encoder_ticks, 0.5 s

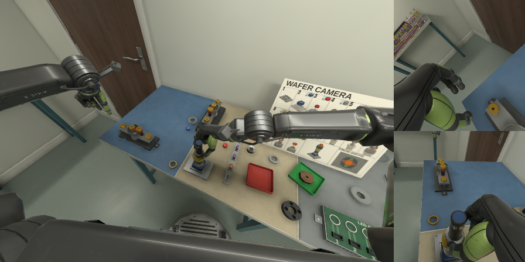R joints 94 40 -104 127 -112 36 -114, 349 25 133, -29 36 -88, 76 65 2, 20, tips 15 20 124, 15 65 125, 7 45 62, -10 43 56, -22 42 51. L joints 119 68 -120 106 -118 89 -83, 482 439 175, 0 0 -100, -51 -86 0, 41, tips 15 -19 124, 24 -74 125, 6 -75 125, -10 -40 66, -22 -39 60. Torso joints 430. Base. Head 6 50. Camera 99 9 544, 63 6 -77, 10 -99 0
3120,2507,870,3489,774,2456,745,20,15,20,124,15,65,125,7,45,62,-10,43,56,-22,42,51,3399,2818,687,3252,710,3055,1101,41,15,-19,124,24,-74,125,6,-75,125,-10,-40,66,-22,-39,60,430,0,0,2048,2114,2622

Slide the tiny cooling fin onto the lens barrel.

3092,2508,864,3481,745,2441,747,4,17,35,121,17,51,121,7,45,62,-10,44,55,-21,41,52,3398,2818,687,3252,710,3055,1101,41,15,-19,124,24,-75,125,6,-76,126,-10,-40,66,-21,-40,59,430,0,0,2048,2113,2622
